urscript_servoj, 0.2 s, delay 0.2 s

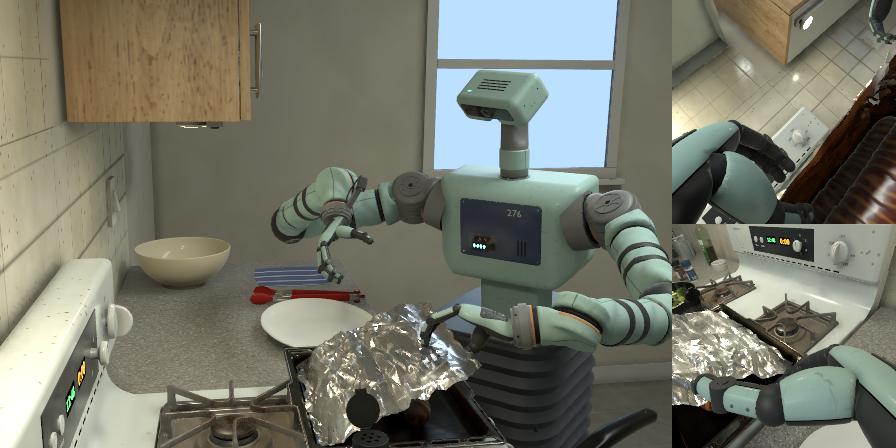R joints 52 64 -22 128 95 -92 133, 467 -136 190, 5 74 -67, 91 -30 -27, 53, tips 70 7 87, 18 73 105, 3 73 105. L joints 62 45 -31 63 144 -61 -51, 654 152 154, 29 -62 -73, -30 66 -69, 32, tips 12 -17 105, 18 -61 105, 3 -61 105. Torso joints 256. Camera 1599 646 562, -79 -57 -20, -59 81 1
servoj([0.9133, 1.1118, -0.3908, 2.2391, 1.6635, -1.5974, 2.3197]) # right
rq_move(87) # right
set_thumb([0.070, 0.007, 0.087]) # right
set_index([0.018, 0.073, 0.105]) # right
set_middle([0.003, 0.073, 0.105]) # right
servoj([1.0812, 0.7918, -0.5452, 1.0939, 2.5190, -1.0660, -0.8849]) # left
rq_move(155) # left
set_thumb([0.012, -0.017, 0.105]) # left
set_index([0.018, -0.061, 0.105]) # left
set_middle([0.003, -0.061, 0.105]) # left
set_torso([0.256])

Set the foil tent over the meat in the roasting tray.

servoj([0.9137, 1.1115, -0.3909, 2.2366, 1.6659, -1.5971, 2.3188]) # right
set_index([0.017, 0.073, 0.105]) # right
set_middle([0.003, 0.074, 0.105]) # right
rq_move(190) # left
set_thumb([0.012, -0.023, 0.105]) # left
set_index([0.018, -0.056, 0.105]) # left
set_middle([0.003, -0.056, 0.105]) # left
